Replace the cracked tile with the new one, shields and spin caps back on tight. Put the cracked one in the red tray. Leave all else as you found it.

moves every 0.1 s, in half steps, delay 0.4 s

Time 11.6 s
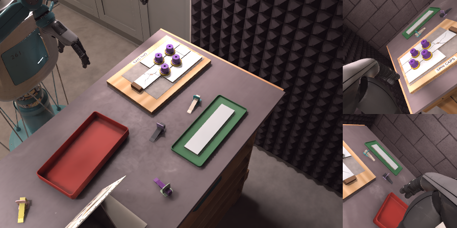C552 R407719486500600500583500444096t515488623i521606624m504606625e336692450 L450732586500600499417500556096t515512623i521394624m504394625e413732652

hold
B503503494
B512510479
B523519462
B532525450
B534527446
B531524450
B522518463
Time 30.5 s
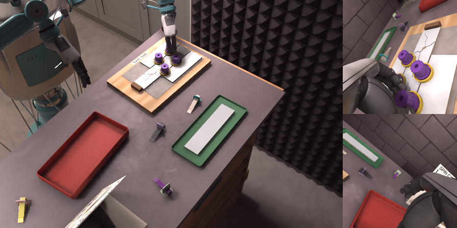C552 R412719466500600500569500427096t515488623i521606624m504606625e335692446 L486765547500600500481500598032t515477624i524430625m507430625e449725634

L499500498501608502500
L498500499501608502500
L498502499500608500500e523482397
L500502500502610499500
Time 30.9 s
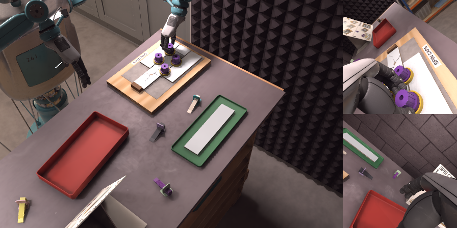C552 R412719466500600500569500427096t515488623i521606624m504606625e335692446 L487765547500600500555500584032t515477624i524430625m507430625e456718622

L500500500502610499500
L498502501502608499500e502488430
L500502500502584499500
L500500500502542499500e496486478
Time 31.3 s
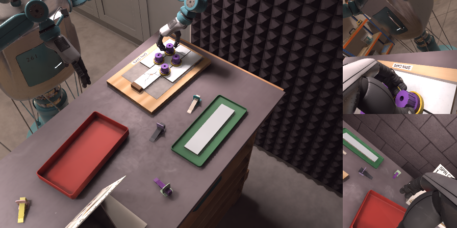C552 R412719466500600500569500427096t515488623i521606624m504606625e335692446 L486765547500600499598500519032t515477624i524430625m507430625e463713600

hold
hold
hold
L500500500
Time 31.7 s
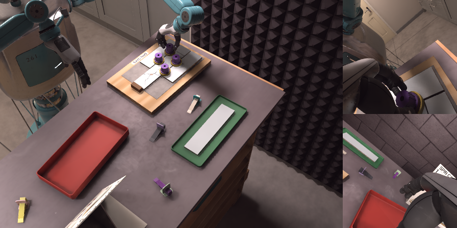C552 R412719466500600500569500427096t515488623i521606624m504606625e335692446 L486765546499600500588500453032t515477624i524430625m507430625e463711585

Lt500497500i500503500m500502500
Lt500495500i500505500m500504500
Li500505500m500504500
Lt500499500i500505500m500504500
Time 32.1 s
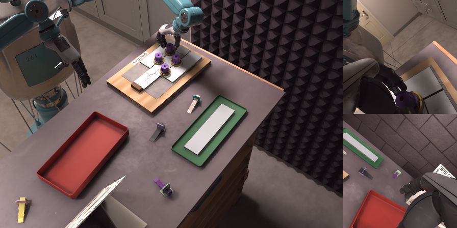C552 R412719466500600500569500427096t515488623i521606624m504606625e335692446 L486765547500600500588500453032t515477624i524430625m507430625e463710585

Lt500494498i500503499m500502499
Lt502479494i499510497m499508497
L500500500500496500500t503467487i498515494m499514494
L500500500500472500500t504466486i497516494m499514494
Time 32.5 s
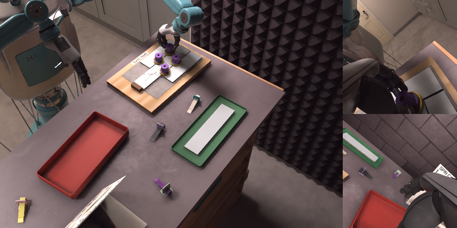C552 R412719466500600500569500427096t515488623i521606624m504606625e335692446 L486765547500600500588500453025t515474624i524434626m507434625e463710585

L498500501500442500500i497517494m500514494
L498498501500418500500t504469488i497516495e501504546
L498500501500402500500t503474491i498513496m500511496
L498500501500396500500
L500500500500394500500t503477492i498511496m499509496
